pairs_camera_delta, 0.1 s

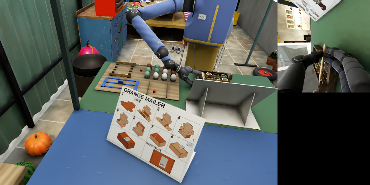R 449 -78 1368, 88 47 11, -44 68 59, 0, tips 0 -11 176, 15 11 177, -15 9 177. Base. Camera 1604, 3 -81 -59

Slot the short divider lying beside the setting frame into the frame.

position x=+2 y=-21 z=-15 rotation rx=-0.1 ry=-0.1 rz=-0.1 thumb thumb_x=+0 thumb_y=+18 thumb_z=-9 index index_x=+0 index_y=-14 index_z=-6 middle middle_x=+0 middle_y=-12 middle_z=-6
